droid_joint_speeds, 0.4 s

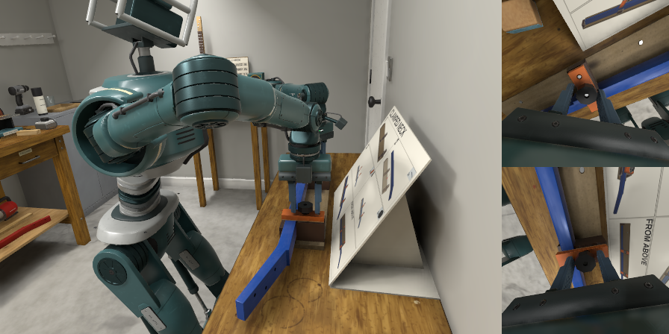R joints 113 33 -118 109 -76 71 160, 421 -127 970, 0 -1 -100, 100 -2 0, 42. L joints 83 41 -80 106 -94 96 -160, 442 158 970, 0 0 -100, -70 -72 0, 42. Torso joints 400. Base. Camera 445 -836 1338, -19 92 -35, 98 17 -7

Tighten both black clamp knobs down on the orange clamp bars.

[-0.03, 0.01, 0.04, -0.03, 0.00, 0.03, -0.35, 0.61, -0.01, 0.00, 0.02, 0.00, 0.00, -0.01, 0.32, 0.61, 0.000, 0.000, 0.000, 0.000]
